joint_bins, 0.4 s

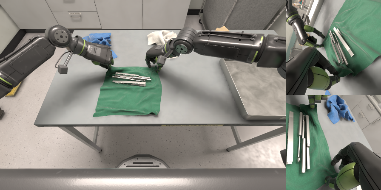R joints 86 33 -102 91 75 -39 18, 544 -50 842, 2 2 -100, 67 74 3, 17, tips 14 25 124, 16 69 126, 6 44 74, -10 40 66, -21 39 59. L joints 59 46 -59 92 94 -62 -71, 529 155 864, 36 -7 -93, 12 99 -3, 0, tips 15 -39 125, 17 -52 126, 6 -45 63, -10 -43 56, -22 -42 51. Torso joints 372. Base. Head 0 58. Camera 92 0 1326, 53 0 -85, 0 -100 0

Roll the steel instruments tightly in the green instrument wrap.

125 128 128 127 125 132 128 44 128 128 128 128 128 128 128 128 128 128 128 128 128 128 128 128 128 128 128 128 128 128 0 128 128 128 128 128 128 128 128 128 128 128 128 128 128 128 128 128 128 128 128 128
